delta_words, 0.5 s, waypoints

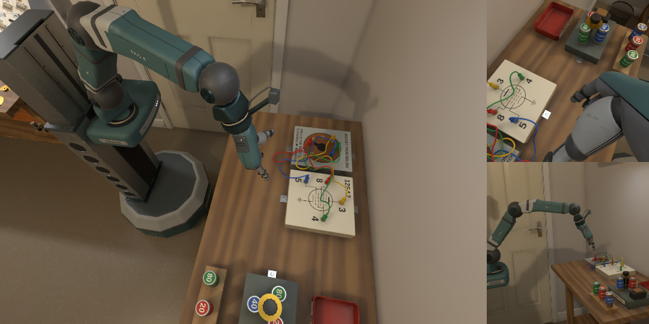R 35 522 336, 48 79 39, -14 51 -85, 72, tips 15 -12 123, 15 105 124, 7 44 74. Base. Camera 1556, -5 85 52, 100 5 0

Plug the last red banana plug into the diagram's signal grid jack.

done
